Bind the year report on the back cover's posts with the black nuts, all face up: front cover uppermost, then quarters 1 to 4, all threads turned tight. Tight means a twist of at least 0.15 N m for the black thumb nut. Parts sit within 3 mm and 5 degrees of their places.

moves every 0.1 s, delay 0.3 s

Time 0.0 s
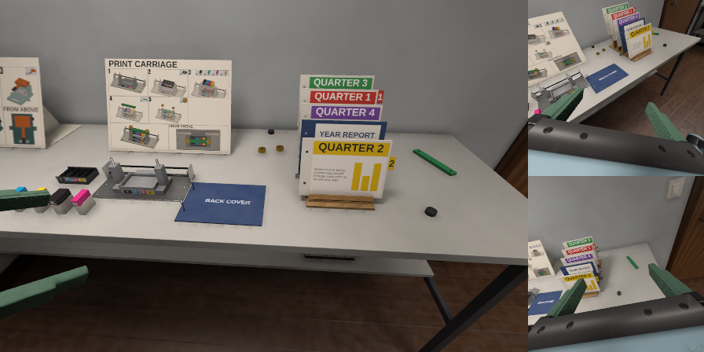C537 R619511322499543590600500501110e651555252 L448556297551548571568529432110e371573217 E489537

hold
R500498500 L500498500
R500493499e500494500 L500493500e501496501
R500487499e500488499 L500487500e502491501
R500481499e500482498 L500481500e503486501
R500476499501500500500e501477497 L500476499500500500500e503482502
R501471499e502471496 L500471499501500500500e502478503
R500474500e501473496 L500474500e502479503
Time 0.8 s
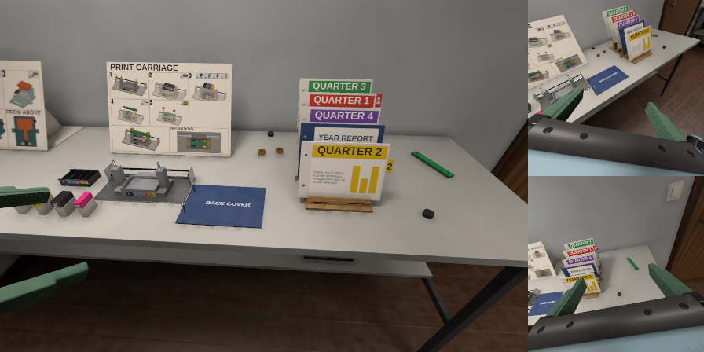C537 R619511323499543590600500501110e651556253 L448556298551548571568529432110e371575219 E489537

R500478500e501477497 L500478500e502481501
R500479500e500479497 L500479500e502480500
R500479499e501478497 L500478500e502480499
R500478499e501478497 L500478500e502479498
R500478499e500478497 L500478499e502478497
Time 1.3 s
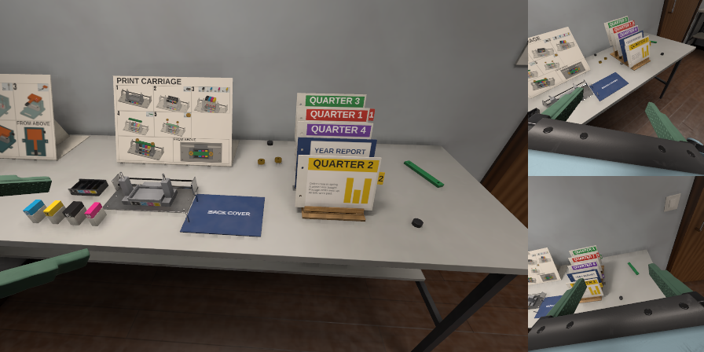C537 R619509326499542591600500501110e651554254 L448554301551547572568529432110e371576223 E489537

R500477499501500500500e501477496 L500477499e502478497
R500478499e501477495 L500478500501500500500e502478496
R500480500e501479495 L500481500e502480495
R500482500e501480495 L500482500e503480495
R500481500e501479494 L500481500e504479495
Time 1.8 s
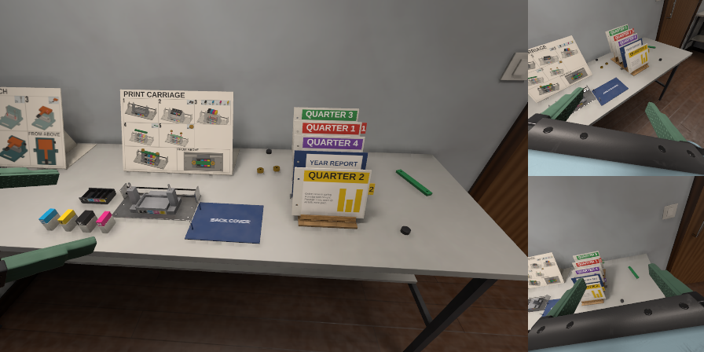C537 R618510331499542591600500501110e650555257 L447554306551547572568530433110e372577227 E489537

R500481500e501477493 L500481500e504479495
R500484501499500500500e501478493 L500485500499500500500e504481494
R499491503e500484494 L500492501e505484491
R499499504499500500500e500492496 L499498502499500500500e504491492
R499503503499500500500e500498498 L500503501e502498496
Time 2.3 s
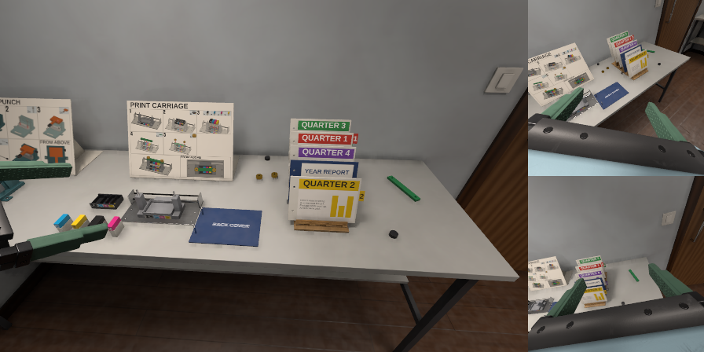C537 R616512338499542591600500501110e649556262 L445557313551547572567530433110e372579232 E489537

L500503500499500500500
hold
hold
hold
B502500504
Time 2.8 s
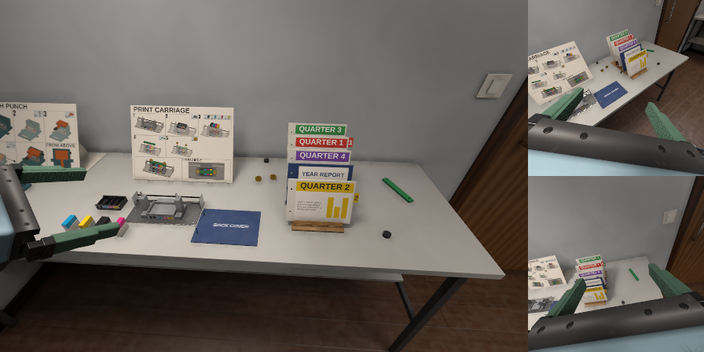C537 R615517344499544590600500501110e648557264 L444563318552548571567528432110e372581233 E489537

B507501514
B514503527
B522504540
B528505551
B533507561
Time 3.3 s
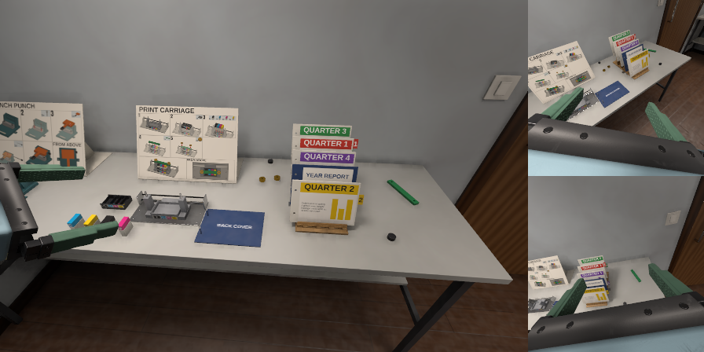C537 R615517344499543590600500501110e648557263 L444562318551548571567529432110e372580235 E489537

B536508568
B539509572
B540509575
B539509575
B537508572
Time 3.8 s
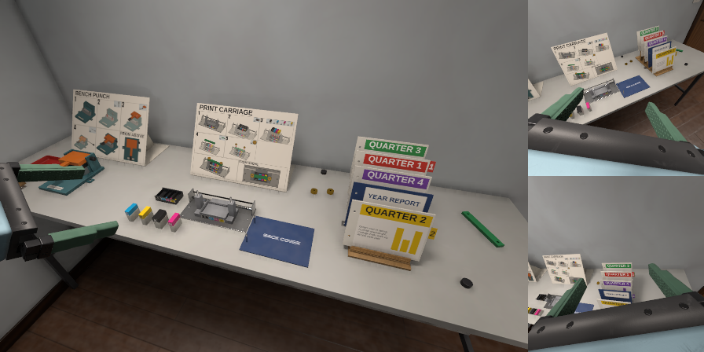C537 R615517344499543590600500501110e650556258 L444562318551548571567529432110e373580235 E489537

B535508565
B531507558
B526505549
B519503537
B512502524
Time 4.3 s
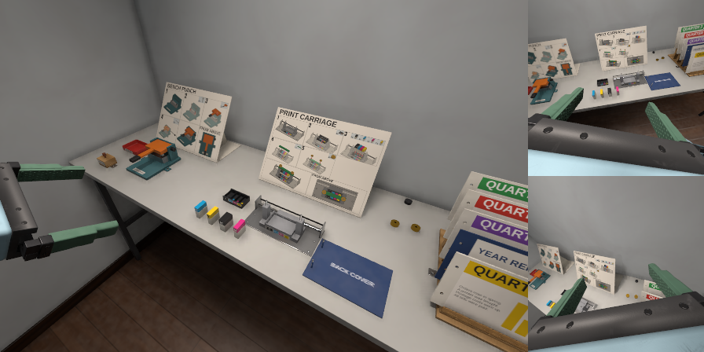C537 R615517344500543590600500501110e648556264 L444562318551548571567529432110e372580233 E489537

B505501510
hold
hold
hold
hold
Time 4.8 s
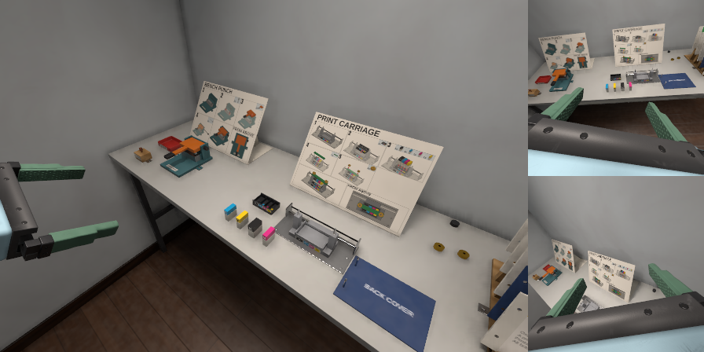C537 R615517344500543590600499501110e648556263 L444562318552548571567529432110e372580233 E489537

hold
hold
hold
R496510501498499499500
R490523503496497498500
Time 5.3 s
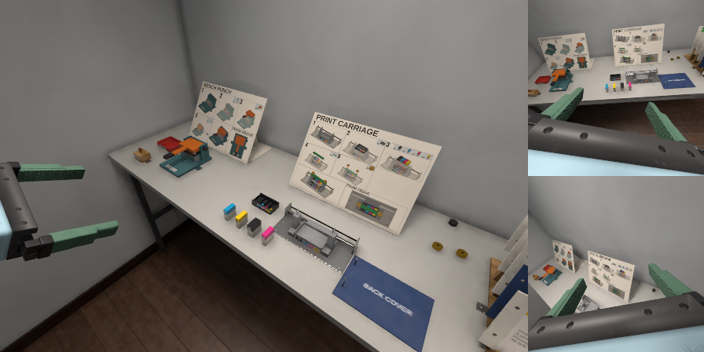C537 R615517344499543590600500501110e648556264 L444562318551548571567529432110e372580234 E489537

R484536505494495498500
R480545505492493497500
R476550505491491497500
R474551505491490497500
R472551505490490497500
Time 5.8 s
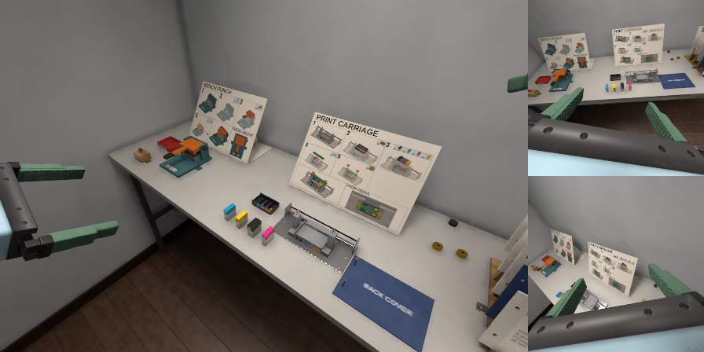C537 R610528345496549587600497507110e647562266 L444562318551548571567529432110e372580234 E489537

R471550505489490496500
R471550505488490496500
R471549505488489496500
R471550504487489495500e497498509
R472549504487490494500e492505516
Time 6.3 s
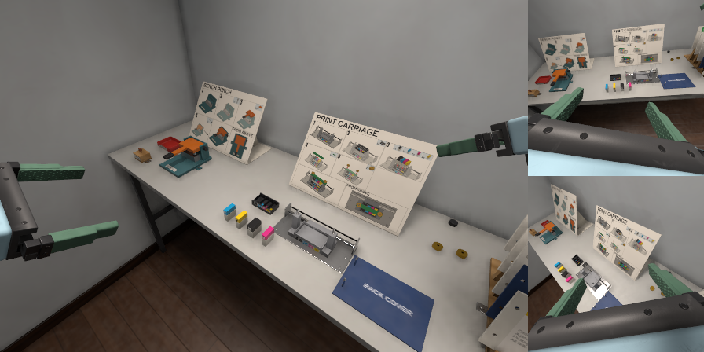C537 R595556348485565574596493525110e644572266 L444562318551548571567529432110e372580234 E489537

R474550504487490494500e486514521
R475552503486490494500
R478554501486490493500
R481553499487490493500
R484554496488490492500
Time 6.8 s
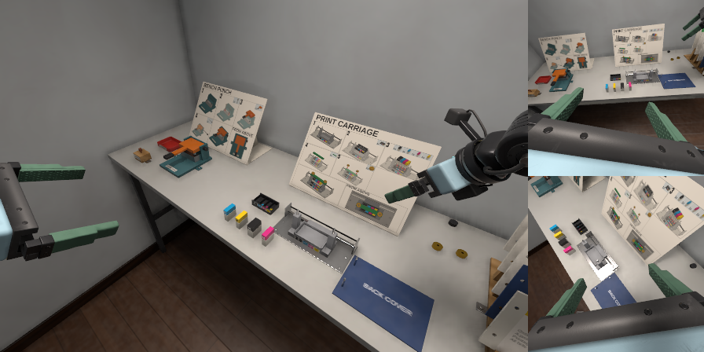C537 R580584350481583552589492545110e641574273 L444562318551548571567529432110e372580234 E489537

R486554495488490492500
R487554494488490492500
R488553492487490492500
R488546492487490492500
R488539492487490492500
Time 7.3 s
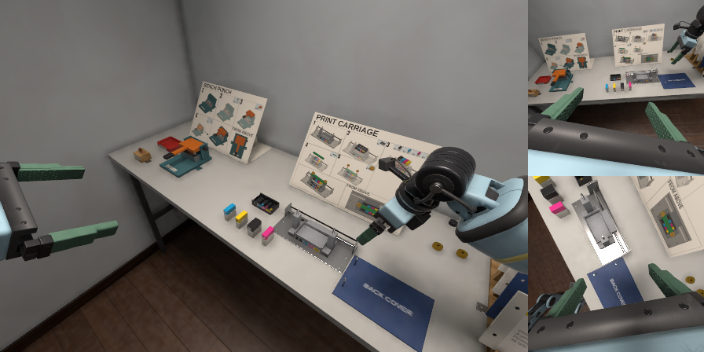C537 R572610349486594530579492561110e631585281 L444562318551548571567529432110e372580234 E489537

R488530493488491493500
R489521495490492495500
R494509498495496497500
R498503499498499499500
hold
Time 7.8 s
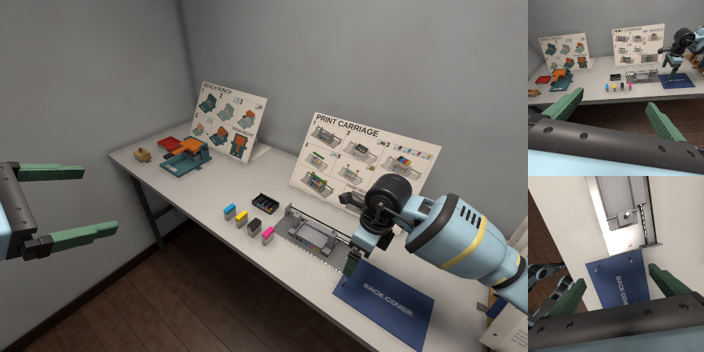C537 R565635345498600503564499577110e619593288 L444562318551548571567529432110e372580234 E489537

hold
R501511500
R501522500
R501525500
R500521500
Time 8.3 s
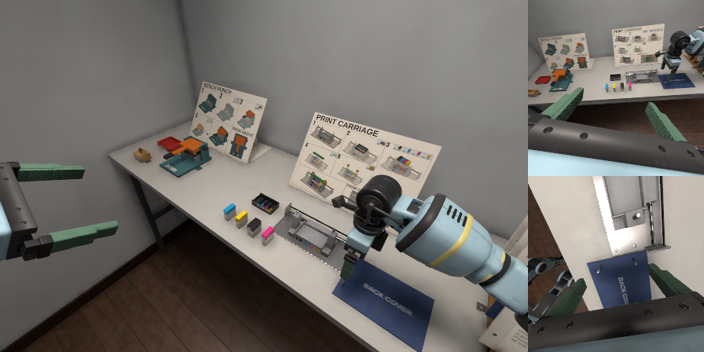C537 R564636345500600500562500578110e616594290 L444562318551548571567529432110e372580234 E489537

R500520500 L500500500
R500518499e496509495
R500511499
R500504500
hold
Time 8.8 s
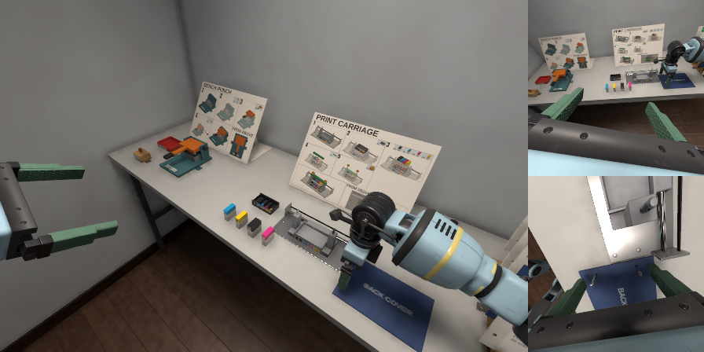C537 R564649345500600499562500578110e615597288 L444562318551548571567529432110e372580234 E489537

R500500500500500500460
hold
hold
hold
hold
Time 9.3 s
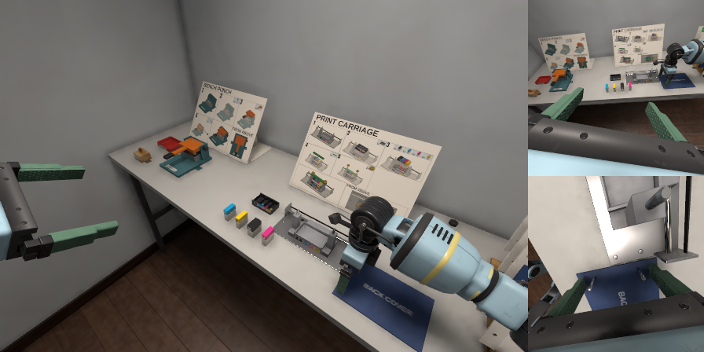C537 R564651345500600500562500578110e614599287 L444562318551548571567529432110e372580234 E489537

hold
R500499500
R500492500
R500484500
R500481500
R500483500
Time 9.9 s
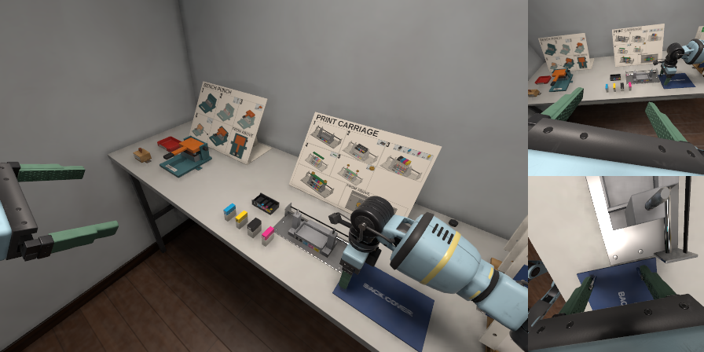C537 R564650345500600500562500578083e614599287 L444562318551548571567529432110e372580234 E489537

R500489500
hold
hold
hold
R507499493500501500500
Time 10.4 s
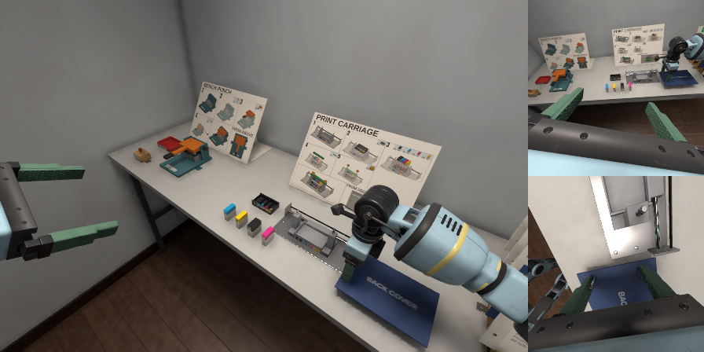C537 R564643345500600500562500578083e616596288 L444562318551548571567529432110e372580234 E489537

R513497485501502501500
R515486476503503505500
R512473470505504508500
R510462469505505508500
R509457471503504506500
R516456476499502501500
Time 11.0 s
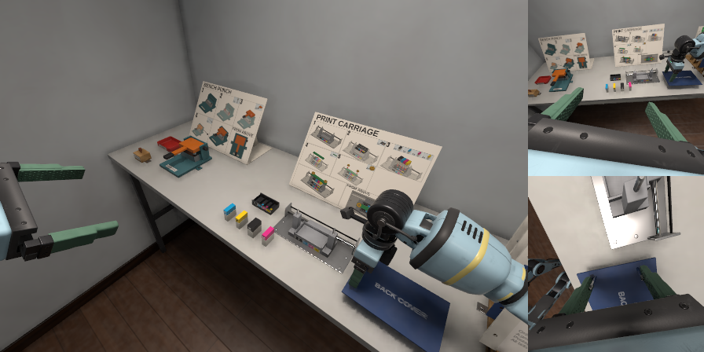C537 R568640339496600502564501577083e623594282 L444562318551548571567529432110e372580233 E489537

R525457480496501497500
R531459484495499494500
R533460487494498492500
R529459491495498493500
R522461494497499496500
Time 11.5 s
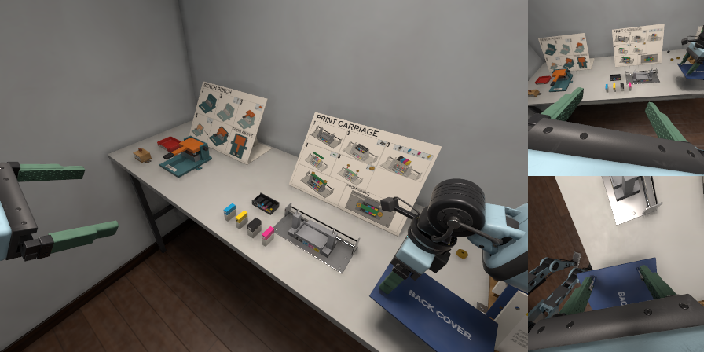C537 R577618324490599506569502573083e640578271 L444562318551548571567529432110e372580234 E489537

R515469496e507474496
R509478497
R505488498500500499500
hold
hold
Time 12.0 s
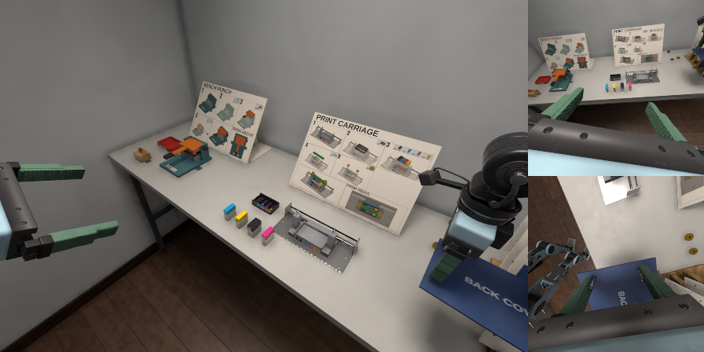C537 R590598320499600500567500574083e645563269 L444562318551548571567529432110e372580234 E489537

hold
B500499499
B499497497
B499493495
B498489492
B498486488
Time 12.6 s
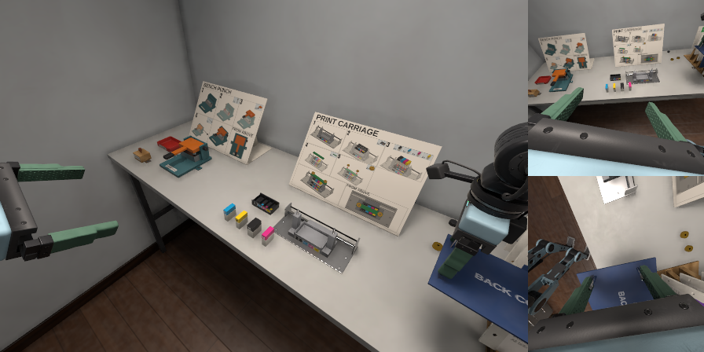C537 R591595319500600500567500574083e646560268 L444562318551548571567529432110e372580234 E489537

B497483485
B496479483
B496476481
B496474479
B495471476
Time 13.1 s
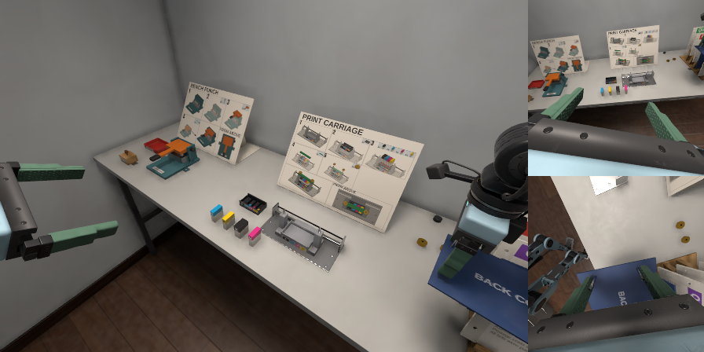C537 R591595319500600500567500574083e646560268 L444562318551548571567529432110e372580234 E489537

B494469474
B494467473
B494465471
B493464470
B493463469
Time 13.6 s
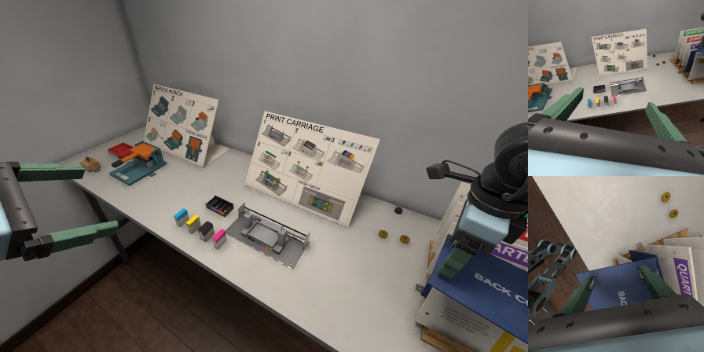C537 R591595319500600500567500574083e646560268 L444562318551548571567529432110e372580233 E489537

B493462469
B493462468
B493461468
B493461468
B493462469
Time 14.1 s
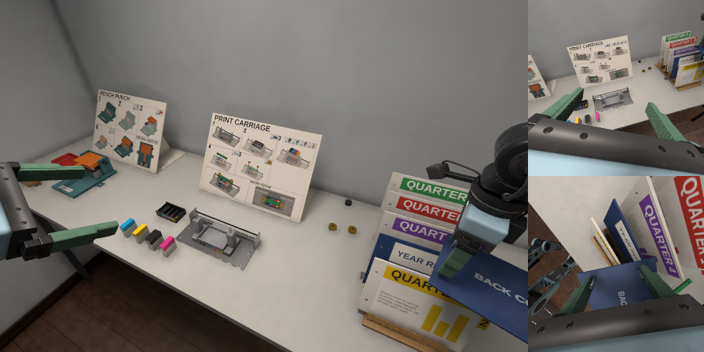C537 R591596319500600500567500574083e649560267 L444562318551548571567529432110e374580235 E489537

B493463470
B494465471
B494466472
B494468473
B494470475
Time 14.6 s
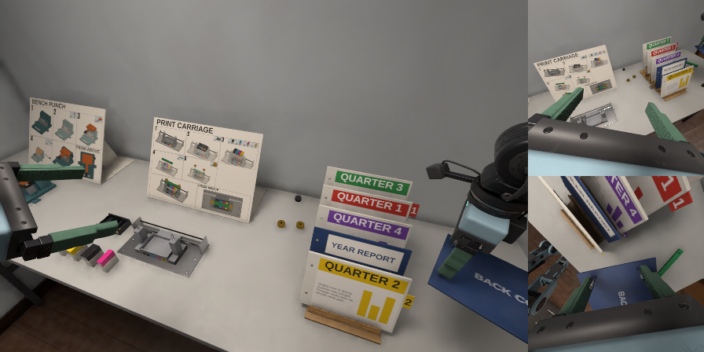C537 R591596319500600500567500574083e648560267 L444562318551548571567529432110e374580235 E489537

B495473477
B496475479
B497478482
B497481485
B497485488
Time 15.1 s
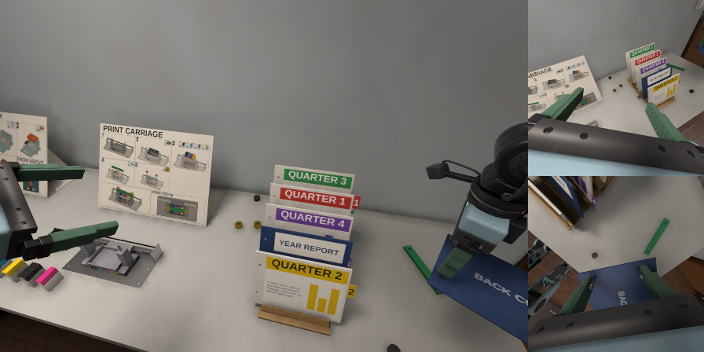C537 R591596319500600500567500574083e646560268 L444562318551548571567529432110e372580234 E489537

B498488490
B499491492
B499494495
hold
hold
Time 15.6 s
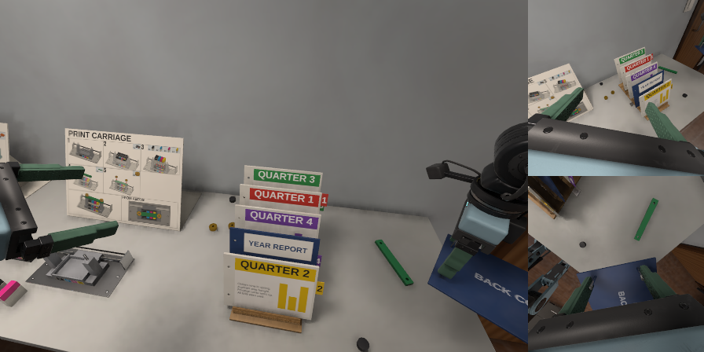C537 R591596319500600500567500574083e646560269 L444562318551548571567529432110e372580234 E489537

hold
hold
hold
hold
hold
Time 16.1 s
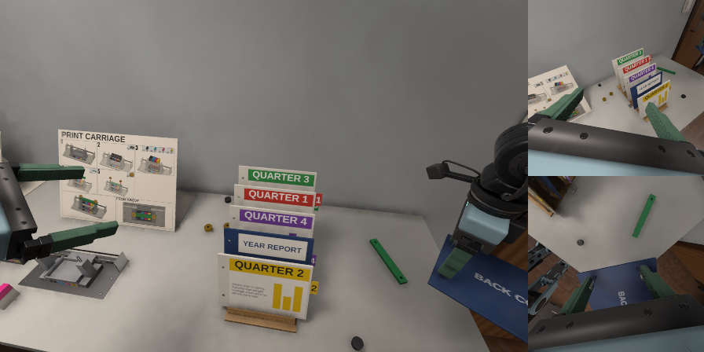C537 R591595319500600500567500574083e646560269 L444562318551548571567529432110e372580234 E489537

hold
E496500
E477501
E446502
E413503
E389503
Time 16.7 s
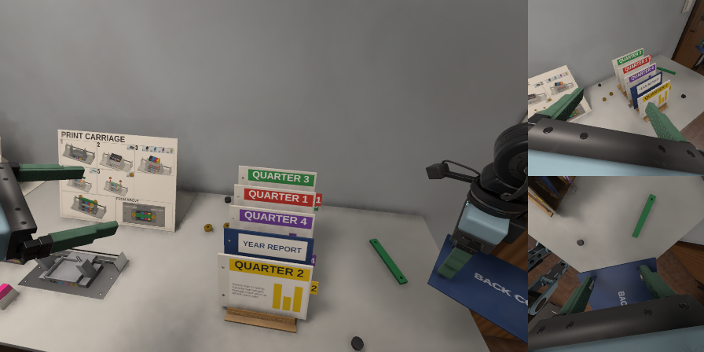C537 R591595319500600500567500574083e646560269 L444562318551548571568529432110e372580233 E489537

E382504
E392503
E418503
hold
hold
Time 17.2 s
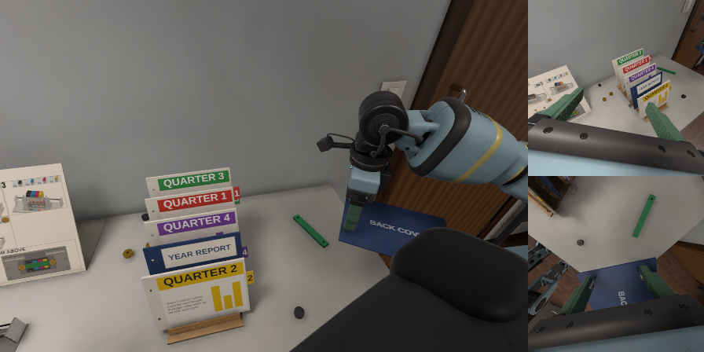C538 R545595347500600500529500596083e616560325 L412561283516548586590529467110e384580176 E464538

hold
hold
hold
hold
hold
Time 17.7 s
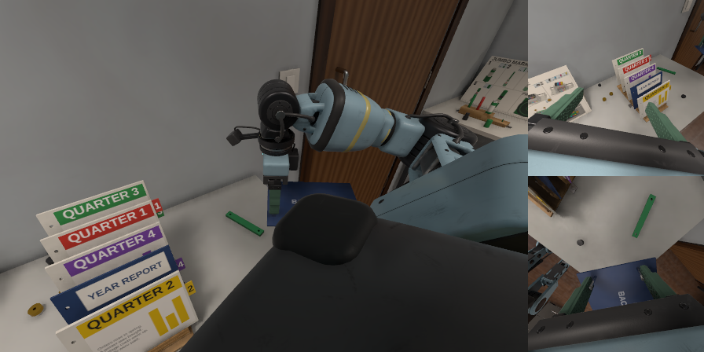C539 R511595353500600500501500600083e585560351 L401561255491548587596529494110e404580144 E448538

R496510499
R491522499500500500500
R485535499500501501500
R479543498499501503500
R475547497499501505500
R471547497499501506500
R469547496499501505500
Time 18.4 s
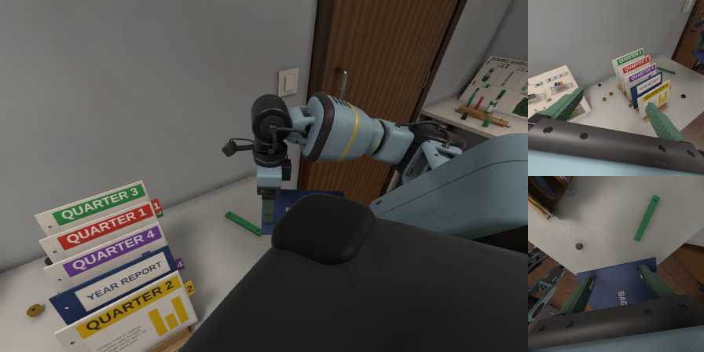C539 R508602353500600500501500600083e582565352 L401561254491548587596529494110e404580143 E447538

R469546496
R469544497501501497500
R469540497502500493500
R470528496502499493500
R472516495501499495500
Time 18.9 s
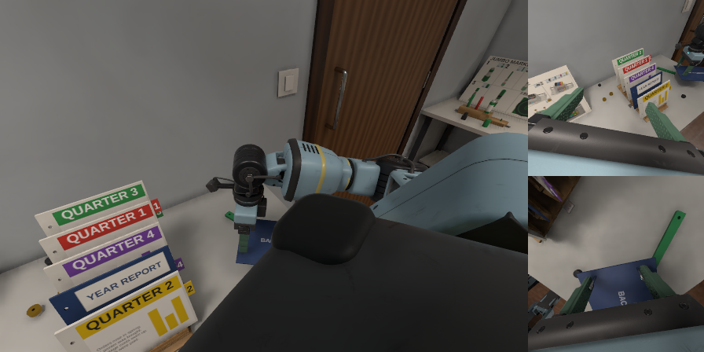C539 R491630351491600497502503600083e573583349 L401561254491548587596529494110e404580143 E447538

R483512497501500498500
R494514499
R500514500
R501512500
R500510500
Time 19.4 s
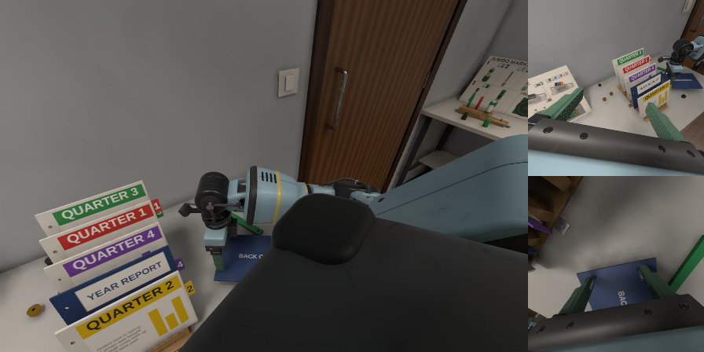C539 R477644349500600500502500600083e554595346 L401561254491548587596529494110e404580143 E447538

R500508500
hold
R500501500
hold
hold
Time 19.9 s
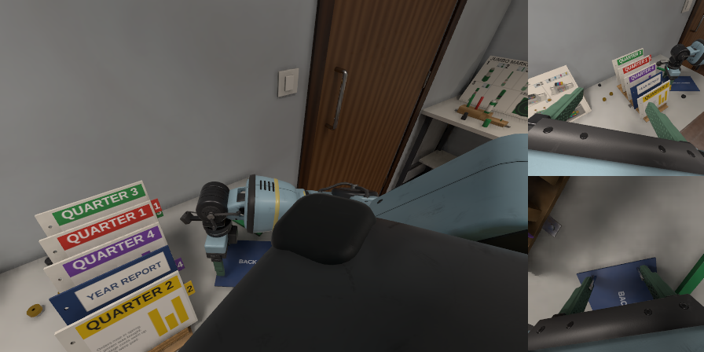C539 R477650349500600500502500600083e554597345 L401561254491548587596529494110e404580143 E447538

R500501500500500501527
hold
R500500500500500500500
hold
R500494500
R500484500
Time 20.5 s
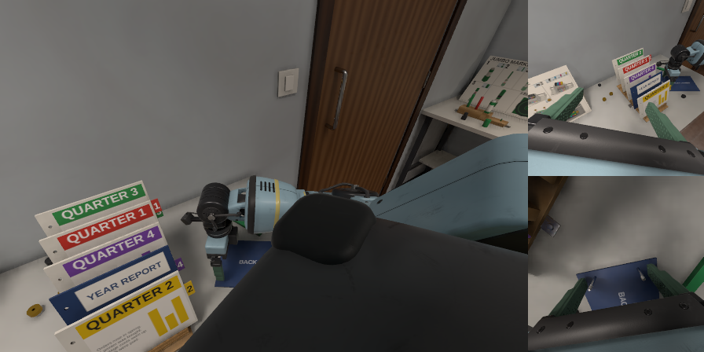C539 R477651349500600500502500600105e554597345 L401561254491548587596529494110e404580143 E447538

R500476500
R500474500
R497478501498499504489
R492485500495498511500
R490490499493498515482
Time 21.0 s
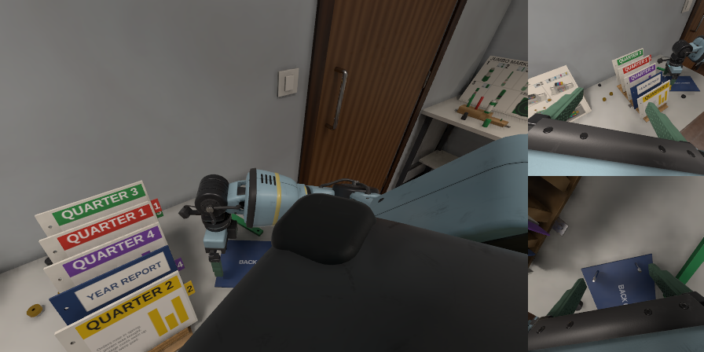C539 R477644349500600500502500600110e554595346 L401561254491548587596529494110e404580143 E447538

R489492499492498517500
R488491499492497518489
R489490499492497517500
R489490499492497517489
R489490499492497517500
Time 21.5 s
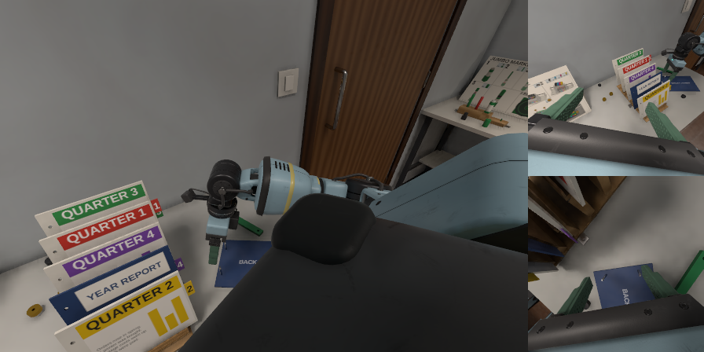C539 R473636349480598490498510599087e560593347 L401561254491548587596529494110e404580143 E447538

R490490499492498518488e513507492
R490489499492498518500
R490489498492497517489
R490489499492497517500
R491490498492498517489
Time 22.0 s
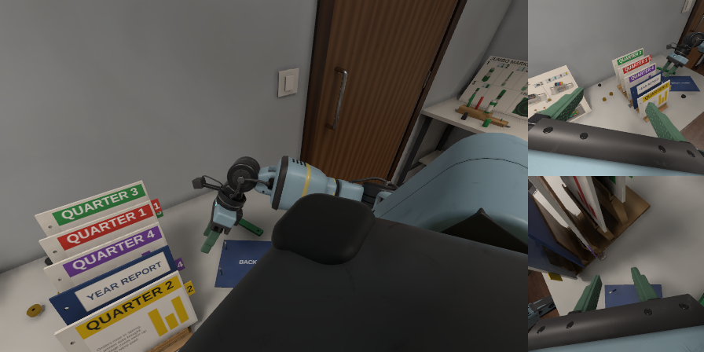C539 R467631348452584474487523597052e568594345 L401561254491548587596529494110e404580143 E447538

R492489498492498517500
R492488498492498518500
R492488499492498518500
R492488498492498517500
R492488498492498517500
